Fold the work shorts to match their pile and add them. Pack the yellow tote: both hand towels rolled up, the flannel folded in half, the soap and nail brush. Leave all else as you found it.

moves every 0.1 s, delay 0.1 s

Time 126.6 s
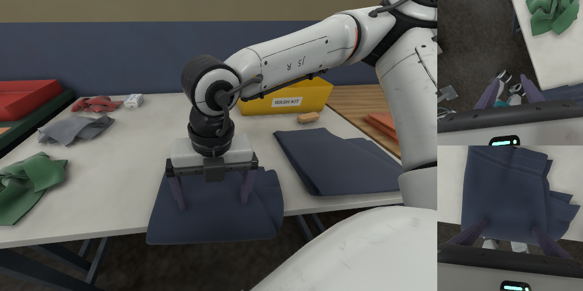C540 R497585301500600500599500511128e568507324 L417546256500600500514500599060e387494188 E469540

R501481500
R502480501500500500491
R514480506502500500500e518494492
R528481511504499501481
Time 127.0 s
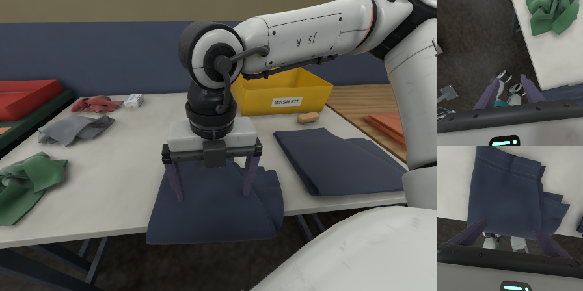C540 R498577301500600500599500511128e570504323 L417546256500600500514500599060e387494188 E469540

R534481512504499501500
R534481513504499500490
R534481513504499500500
R535481513504499500490
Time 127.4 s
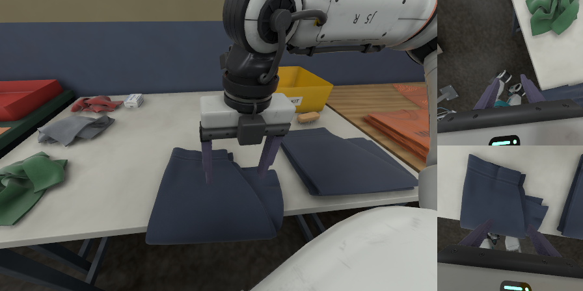C540 R511568306498600506599501512099e585506318 L417546256500600500514500599060e387494188 E469540

R535481513505499499500e532511485
R534481513505499499490e529511484
R534481513504499499500
R535480513504499500491
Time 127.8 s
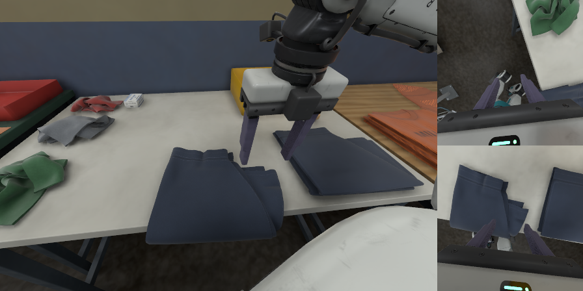C540 R526559311497599513599501514079e600512311 L417546256500600500514500599060e387494188 E469540

R535480513505499500500
R532482513505499500500
R520489508
hold
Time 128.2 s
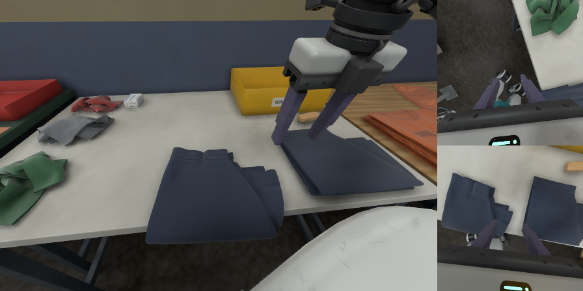C540 R541551317496598519599501516070e610520305 L417546256500600500514500599060e387494188 E469540

R500500501
hold
R500500500500500499500
R500500500
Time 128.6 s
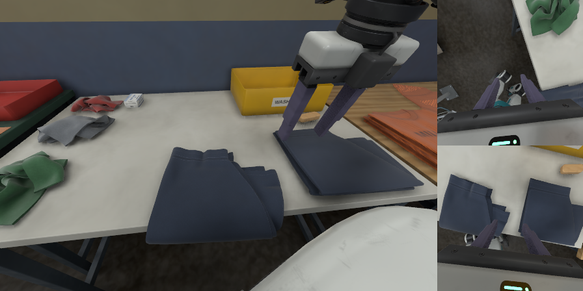C540 R543550317496598520599501516070e611521305 L417546256500600500514500599060e387494188 E469540

B501500505
B501500518
B500500533
L499500499 B500500537
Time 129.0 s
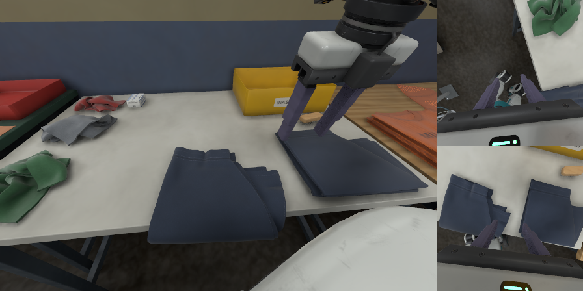C540 R543550317497598519599500516070e610520305 L417546255500600500514500599060e387494188 E469540

B500500528
B498500511
L501500501 B491500500
B480500498
